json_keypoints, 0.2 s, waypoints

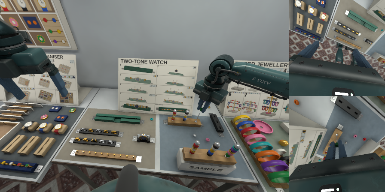R 439 -311 120, -1 -1 -100, -86 -51 1, 11. L 403 259 289, 1 0 -100, 0 -100 0, 110. Base. Camera 114 -10 493, 76 -9 -64, -11 -99 0
{"right": {"points": [439.4, -310.6, 240.3, 452.0, -303.5, 120.2, 425.3, -319.4, 120.5]}, "left": {"points": [402.0, 258.7, 409.3, 402.9, 194.2, 289.1, 402.8, 324.2, 289.6]}, "base": [0.0, 0.0, 0.000]}

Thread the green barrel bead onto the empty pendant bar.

{"right": {"points": [438.8, -311.1, 232.8, 451.0, -304.2, 112.8, 426.2, -318.8, 112.9]}, "base": [-0.2, 0.1, 0.000]}
